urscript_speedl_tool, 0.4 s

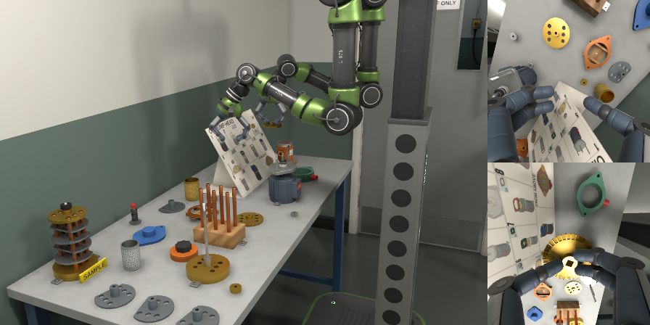R 100 387 1706, 4 100 -1, 95 -4 -31, 13, tips 0 -16 128, 12 14 131, -12 14 131. L -57 393 1490, 0 100 0, -100 0 0, 39, tips 0 29 130, 12 -27 131, -12 -27 131. Base. Camera 646, -1 30 95, 100 3 0

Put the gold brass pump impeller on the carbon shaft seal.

speedl(in_tool([-0.211, 0.076, 0.058, -0.02, 0.03, -0.56]), a=5) # right
rq_move(255) # right
set_thumb([0.000, 0.000, 0.000]) # right
set_index([0.000, 0.000, 0.000]) # right
set_middle([0.000, 0.000, 0.000]) # right
speedl(in_tool([-0.001, 0.001, -0.001, 0.00, 0.00, 0.00]), a=5) # left
rq_move(178) # left
set_thumb([0.000, 0.000, 0.000]) # left
set_index([0.000, 0.000, 0.000]) # left
set_middle([0.000, 0.000, 0.000]) # left
set_base([0.000, 0.000, 0.000])
